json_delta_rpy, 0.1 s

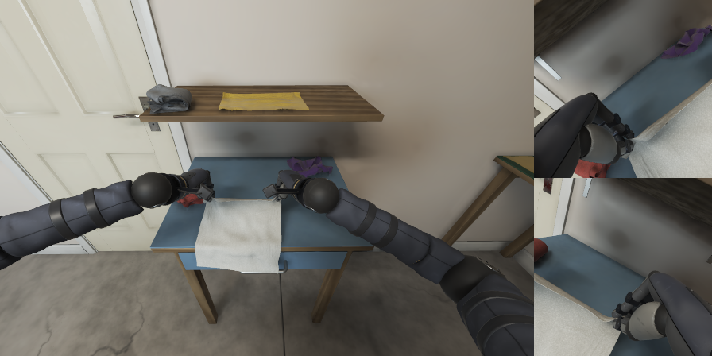R 603 -33 897, 29 28 -91, 94 9 33, 0, tips 13 38 125, 21 47 125, 3 48 126, -13 47 122, -28 49 110. L 603 174 897, 28 -14 -95, -94 17 -30, 0, tips 14 -37 125, 22 -49 125, 4 -48 125, -13 -47 122, -28 -49 109. Base. Head 0 38. Camera 136 0 1329, 79 0 -62, 0 -100 0

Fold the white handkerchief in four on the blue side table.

{"right": {"position": {"x": 10.8, "y": 0.0, "z": -3.3}, "rotation": {"roll": -0.1, "pitch": -0.4, "yaw": 0.0}}, "left": {"position": {"x": 10.9, "y": 0.4, "z": -3.4}, "rotation": {"roll": 0.2, "pitch": -0.4, "yaw": 0.4}}}
